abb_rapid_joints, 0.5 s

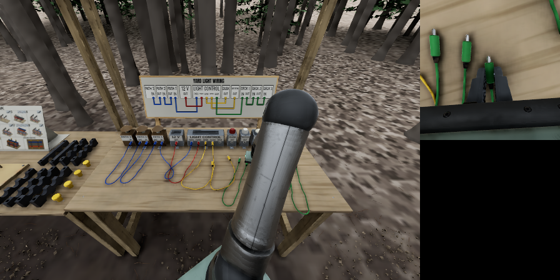R joints 61 27 8 118 -5 20 -5, 342 -400 24, 18 -19 -97, -71 -70 0, 11. Torso joints 482. Head -33 39. Camera 5 103 665, 65 -42 -63, -54 -84 0
MoveAbsJ [60.6,27.2,8.0,118.0,-4.6,20.1,-4.5], vmax, fine, tool0;
g_MoveTo 11.4;
Set_torso [482.0];
Set_head [-32.8,38.9];

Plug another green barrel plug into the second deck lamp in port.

MoveAbsJ [65.8,29.3,10.9,104.6,-3.1,31.8,-12.7], vmax, fine, tool0;
g_MoveTo 0.4;
Set_head [-32.9,38.9];
